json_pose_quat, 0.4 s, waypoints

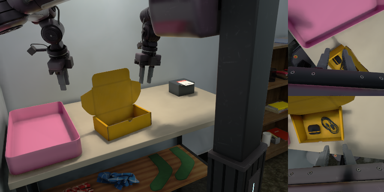R 366 -68 217, 9 15 -98, -15 -98 -16, 32. L 470 260 257, 23 -14 -96, 69 -68 26, 30. Base. Camera -373 616 500, 70 -63 -33, -68 -73 -5
{"right": {"position": [0.366, -0.068, 0.217], "rotation": [0.077, -0.993, 0.081, -0.042], "gripper": 0.032}, "left": {"position": [0.470, 0.260, 0.257], "rotation": [0.110, 0.913, 0.385, 0.077], "gripper": 0.030}, "base": [0.000, 0.000, 0.000]}

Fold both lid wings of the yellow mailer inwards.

{"right": {"position": [0.410, -0.095, 0.227], "rotation": [0.080, -0.935, -0.335, -0.082]}, "left": {"position": [0.493, 0.225, 0.257], "rotation": [0.092, 0.992, -0.035, 0.082]}, "base": [-0.001, 0.000, 0.000]}
